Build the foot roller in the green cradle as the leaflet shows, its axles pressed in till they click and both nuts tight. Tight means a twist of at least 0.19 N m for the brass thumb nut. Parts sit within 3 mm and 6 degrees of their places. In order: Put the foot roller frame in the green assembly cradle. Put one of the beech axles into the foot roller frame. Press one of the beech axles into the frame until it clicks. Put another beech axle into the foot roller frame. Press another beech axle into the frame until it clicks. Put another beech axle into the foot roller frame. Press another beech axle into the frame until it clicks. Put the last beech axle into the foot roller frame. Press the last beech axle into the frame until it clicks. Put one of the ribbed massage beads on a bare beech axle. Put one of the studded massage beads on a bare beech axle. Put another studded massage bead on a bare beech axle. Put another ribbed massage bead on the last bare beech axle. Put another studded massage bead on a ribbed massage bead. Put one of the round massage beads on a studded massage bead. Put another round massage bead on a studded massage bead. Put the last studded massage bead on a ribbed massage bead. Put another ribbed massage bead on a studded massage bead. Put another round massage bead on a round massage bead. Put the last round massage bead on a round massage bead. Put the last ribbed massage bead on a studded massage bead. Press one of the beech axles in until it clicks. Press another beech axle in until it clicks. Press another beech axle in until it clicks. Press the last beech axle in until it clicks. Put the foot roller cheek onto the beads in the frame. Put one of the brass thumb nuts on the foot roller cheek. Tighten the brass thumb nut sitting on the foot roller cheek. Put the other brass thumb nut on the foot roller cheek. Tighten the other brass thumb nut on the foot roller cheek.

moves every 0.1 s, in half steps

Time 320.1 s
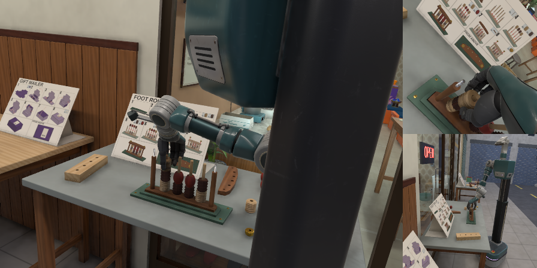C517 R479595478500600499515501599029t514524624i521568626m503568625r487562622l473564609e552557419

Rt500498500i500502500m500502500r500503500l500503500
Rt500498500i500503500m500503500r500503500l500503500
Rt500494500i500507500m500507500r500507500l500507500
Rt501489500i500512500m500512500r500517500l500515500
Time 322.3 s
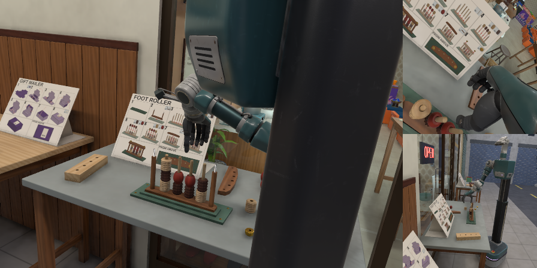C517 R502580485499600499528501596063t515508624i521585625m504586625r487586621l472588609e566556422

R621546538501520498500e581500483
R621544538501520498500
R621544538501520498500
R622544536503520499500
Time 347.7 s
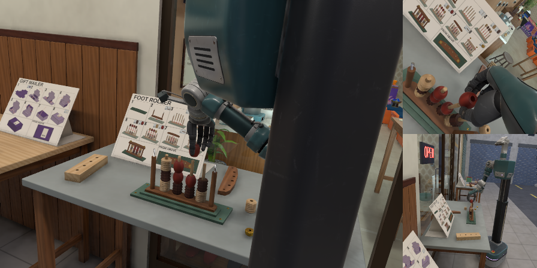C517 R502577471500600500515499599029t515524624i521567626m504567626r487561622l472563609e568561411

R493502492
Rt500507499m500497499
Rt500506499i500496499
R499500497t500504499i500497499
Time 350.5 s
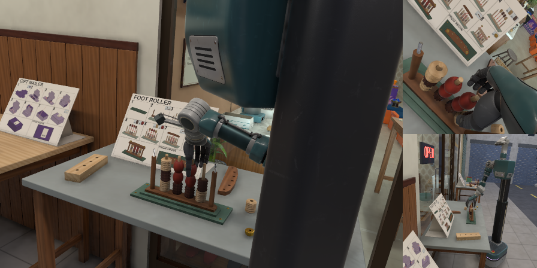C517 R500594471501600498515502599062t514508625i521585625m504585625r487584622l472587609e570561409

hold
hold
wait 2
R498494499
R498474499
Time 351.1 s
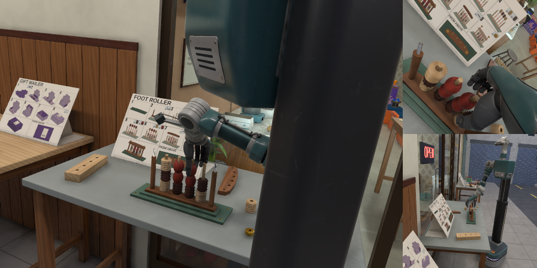C517 R500593471501600498515502599062t514508625i521586625m504585625r487585622l472588609e570561409

R499446497
R499418497
R506404496
R538420494e517492519
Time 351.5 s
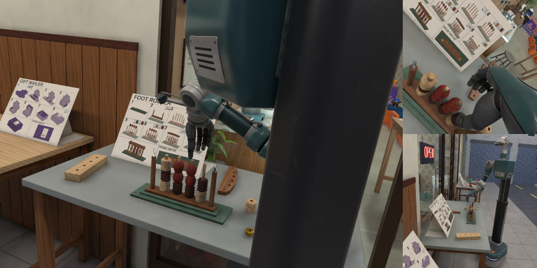C517 R501576471501600498515502599062t514508625i521586625m504585625r487585622l472588609e567560413

R577448488e561494503
R612482485503500499500e599492479
R623504484e617488459
R626516483e627478448
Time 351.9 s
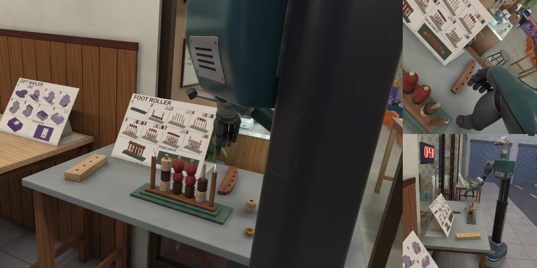C517 R521573469501600499515501599062t514508625i521586625m504585625r487585622l472588609e585558409

R621520483500500500500e628464441
R613532485502500501500e621456436
R599550488e606452436
R571574490
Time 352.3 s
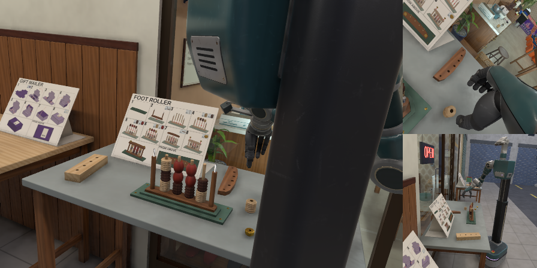C517 R547582466500600500515500599062t514508625i521586625m504585625r487585622l472588609e609550396

R541592493
R518602495
R505600498
R499584497e491506487
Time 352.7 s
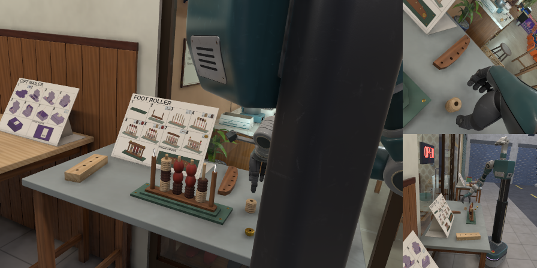C517 R551603465500600499515500599062t514508625i521586625m504585625r487585622l472588609e612549388

R499562497
R498534499
hold
hold
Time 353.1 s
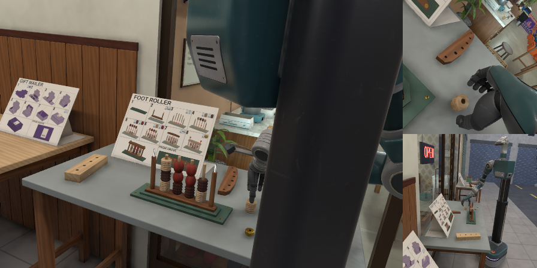C517 R551609465500600500515500599062t514508625i521586625m504585625r487585622l472588609e611550387

hold
R504524502t501505500i500494500m500494500r500495500l500495500
R507548503t501511500i500489500m500489500r500489500l500490500
R505556503t500511500i500488500m500488500r500488500l500489500
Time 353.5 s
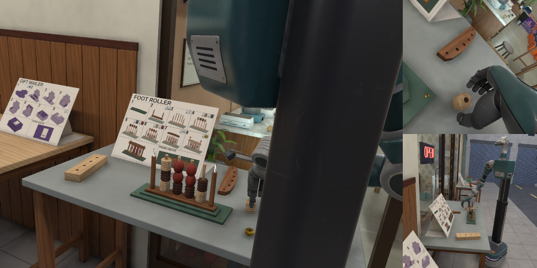C517 R552615466501600500515500599048t515515625i521578625m504577626r487578622l472580610e610550387

R500544500t500511500i500488500m500488500r500488500l500490499
R499526497t500510500i500495500m500495500r500494500l500491500
R499510497t500503500i500495500m500495500r500495500l500496500
Rt500504500i500497500l500497500
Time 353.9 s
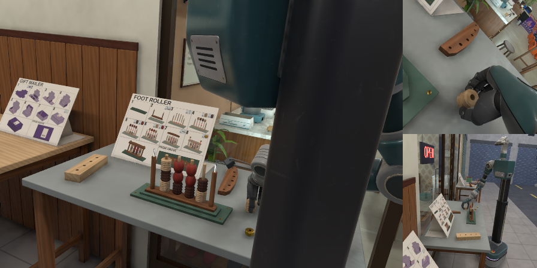C517 R552620466500600500515500599032t515523625i521570626m504570626r487570622l472571609e608552386

Rt500502499r500494500l500495500
Rt501508498i500496499m500498499
R498496499t501513497i500494499m500497499
R498474499t501511498
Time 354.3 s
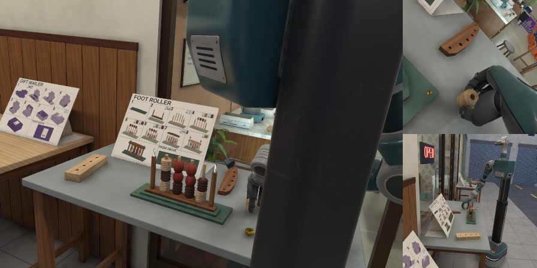C517 R552620466500600500515500599029t515525624i521569626m504568625r487564622l472566609e608552386

R498448499t500511498
R499422497t500512498i499491498m501495499r500498500l500498500e526482510
R497406496t500510498i499492498e528482516
R487396498t501508498i499493498m500496499e519486520
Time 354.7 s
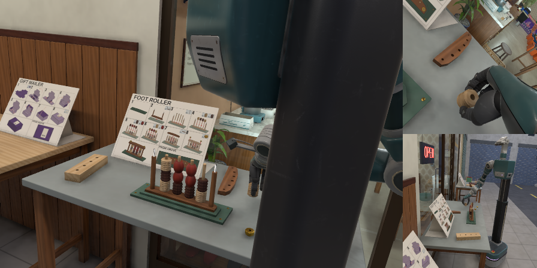C517 R552603466500600500516500599028t515525625i521569626m504568626r487562622l472564609e612549388

R475396497t501506499i500495499m500497499e503498526
R454400498t501505499i500496499
R431412496t500504499i500497499m500498499
R409426496
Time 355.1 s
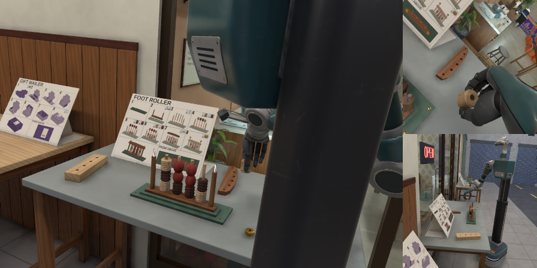C517 R541584465500600500515500599029t515523625i521568625m504567625r487562622l472564609e608552394

R393438496t500504499
R389444496t500508499i500496500
R391450497t501511498i500495499m500497499e389524556
R401470495t501512497i500494499e403514545
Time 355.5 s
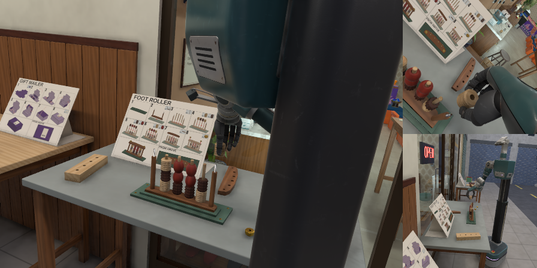C517 R519572465501600500515500599029t515524624i521569626m504567625r487562622l472564609e585559405

R416492495t500510498e424510525
R450522494499500502500t500508499i499495499e463506502
R482536496t500507499m501497499
R502530496t500506499
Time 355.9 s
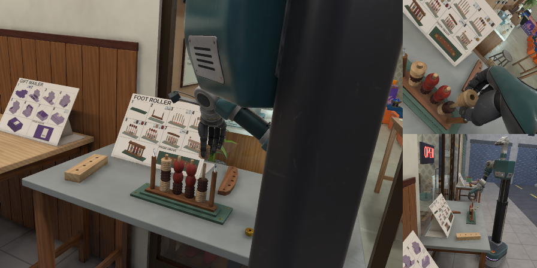C517 R510577465500600500515500599029t515524625i521569626m504567625r487562622l472564609e576561407

R501512498t500505499i500496499m501498500
Rt500504499i500497499
hold
Rt500504499m500499499
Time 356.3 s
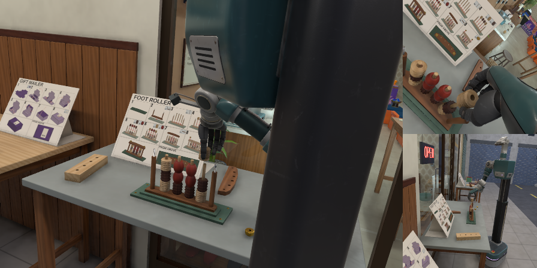C517 R510578465500600500515500599030t515523625i521569625m504567626r487562622l472564609e577561407

Rt500506499
R502504496501500498500t500508498i500496499m500498499
R503514495501500494500t501511498i500494499m500497499
R501522494499500493500t501512498m500496499
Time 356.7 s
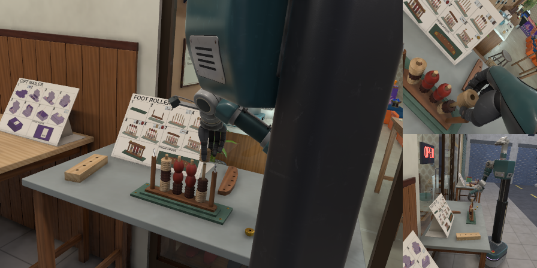C517 R510579464503600500515500599029t515525624i521569625m504568625r487562622l472564609e577561406

R500524496t501512498i500493499
R499530497
R500544500t501509498
R500552500t501507498i499494498m500497499
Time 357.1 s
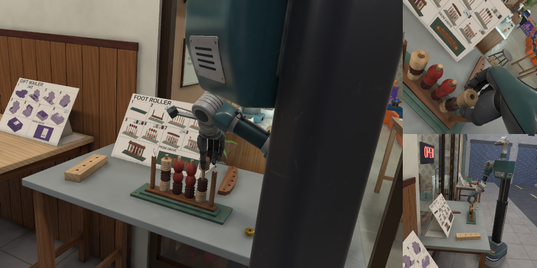C517 R511587465503600499515500599028t515525624i522569626m504568625r487562622l472564609e578561404

R500552500t501505499i499495499
R498538499t500504499i499496499
R498520499t500507499
Rt500508498i500495499
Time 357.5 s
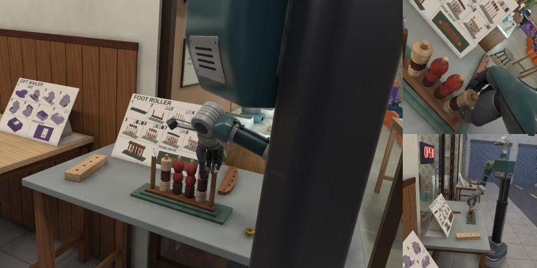C517 R510594465503600499515500599029t515524624i521569625m504567625r487562622l472564609e579561402

Rt500509498
hold
Rt500504500i500497500m500499500
Rt500499500i499500500m500499500
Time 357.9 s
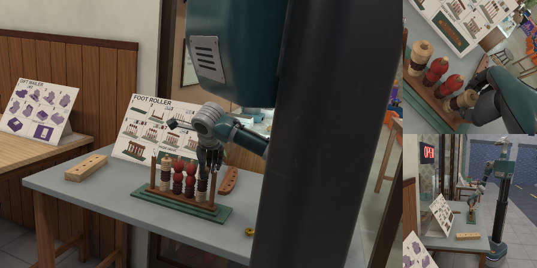C517 R511594465503600499515500599030t515524625i521569626m504568625r487562622l472564609e579561402

Rt500499500i500501500m500501500r500501500l500501500
Rt500498500i500502500m500502500r500502500l500502500
Rt500498500i500503500m500503500r500503500l500503500
Rt500497500i500503500m500503500r500504500l500504500
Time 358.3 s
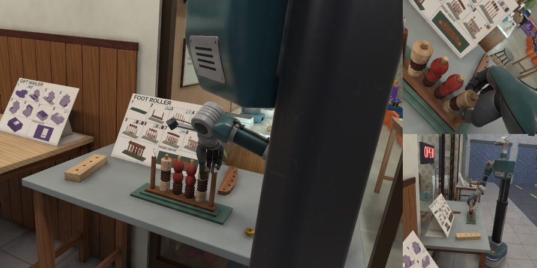C517 R511594465503600499515500599034t515521625i521571626m504570626r487564622l472566609e579561402

Rt500493500i500507500m500508500r500511500l500512500
Rt500495500r500511500l500513500
Rr500511500
hold
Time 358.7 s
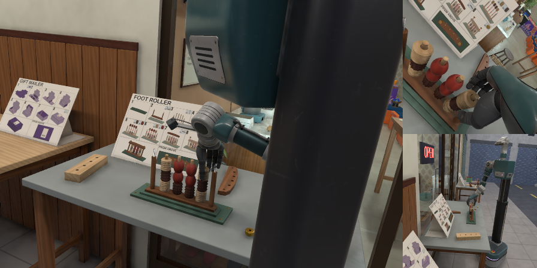C517 R511594465503600499515500599046t515516625i521578626m504577626r487577622l472579609e579561402

hold
hold
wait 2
R499486497e502498510
R499462497e499498515
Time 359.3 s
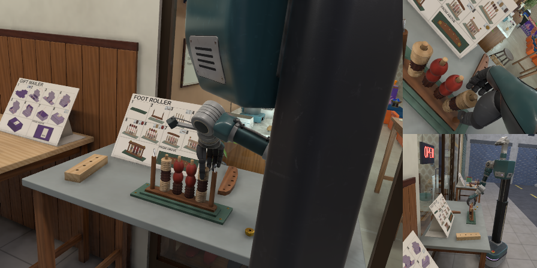C517 R511593465503600499515500599047t515516625i521578626m504578626r487578622l472580609e579561403

R498448495503498499500e499496515
R500446491507492499500
R502458486512486499500
R504470482515484501500
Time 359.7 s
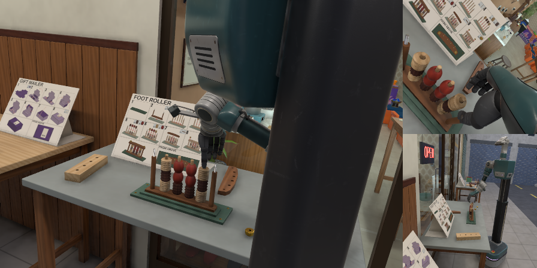C517 R511582463503600505509494599047t515516625i521578626m504578626r487578622l472580609e581560405

R504480482514482502500
R504484482514482502500
R503484484514482502500
R503486484514484502500
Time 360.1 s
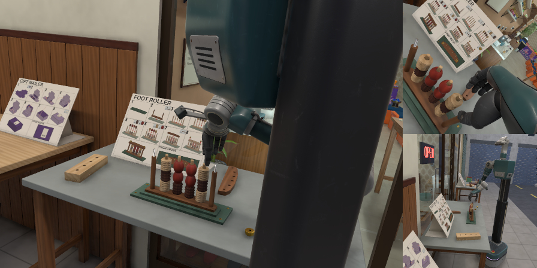C517 R512579461500599516496484599047t515516625i521578626m504578626r487578622l472580609e589559403

R502490487510488503500
hold
R499498497502498501500
hold
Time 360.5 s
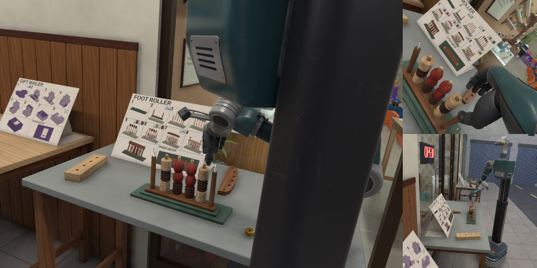C517 R512578460499598519493481598047t515516625i521578626m504578626r487578622l472580609e592558402

hold
Rt500507500i500493500m500494500r500494500l500495500
Rt500512500i500488500m500488500r500488500l500489500
Rt500503500i500498500m500499500r500493499l500493500
Rt500507499i500497499m500498499r500493499l500493500
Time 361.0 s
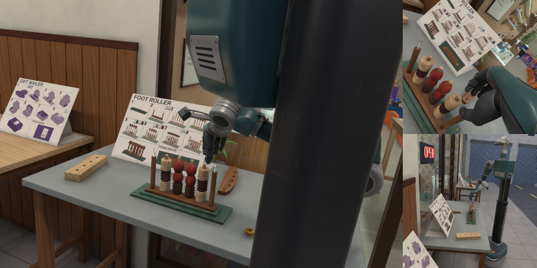C517 R512578460498598519493481598030t515524625i521569626m504570626r487569622l472571609e593557402

Rt500503500i500495500m500495500r500496500l500498500
Ri500494500m500495500l500496500
Rt500503500i500496500m500495500
Rt500504499i500497499m500499499
